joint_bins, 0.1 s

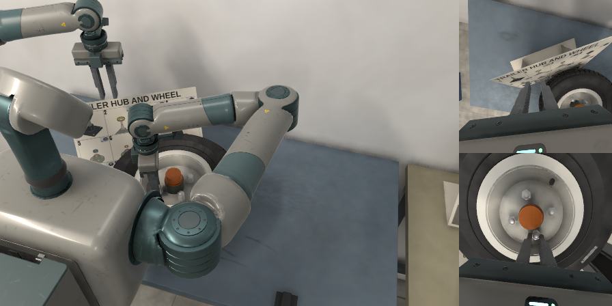R joints 88 14 -95 130 -95 87 3, 380 7 160, 0 0 -100, -92 -39 0, 18. L joints 105 44 -91 110 -77 95 -94, 560 221 322, 0 0 -100, 34 -94 0, 27. Torso joints 744. Base. Camera -279 -412 1086, 67 20 -72, 29 -96 1

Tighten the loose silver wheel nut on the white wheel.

126 128 130 127 128 130 162 0 128 128 128 128 128 128 128 53 128 128 128 128
